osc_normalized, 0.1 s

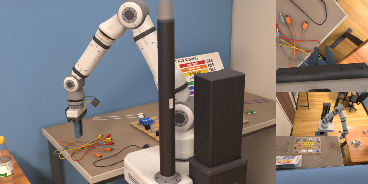R 369 306 955, 0 -1 -100, -78 63 -1, 17. Base. Camera -1044 737 1576, 85 -43 -29, -46 -89 -3

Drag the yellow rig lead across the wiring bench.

[0.068, 0.056, 0.003, -0.002, 0.001, 0.175, 0.70, 0.000, 0.000, 0.000]
